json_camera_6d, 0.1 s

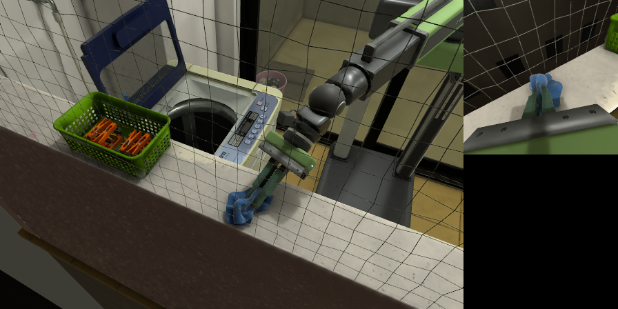R 47 97 703, -59 81 6, -69 -54 48, 8. Camera 1755, -1 -65 -76
{"arm": {"position": [0.047, 0.097, 0.703], "rotation": [-0.420, -0.238, -0.876, -0.692, -0.541, 0.479], "gripper": 0.008}}

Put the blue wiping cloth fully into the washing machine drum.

{"arm": {"position": [0.044, 0.089, 0.694], "rotation": [-0.390, -0.284, -0.876, -0.685, -0.547, 0.482], "gripper": 0.006}}
